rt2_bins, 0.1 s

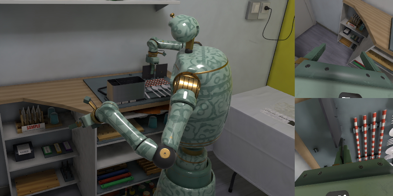R 331 -552 67, 0 1 -100, -60 80 1, 3. L 535 298 92, 71 -41 -57, -49 -87 1, 110. Base. Camera 103 1429 782, 11 -90 -42, -99 -15 7

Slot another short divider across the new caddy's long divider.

0 129 129 136 128 128 131 255 128 128 128 128 128 128 0 128 128 128
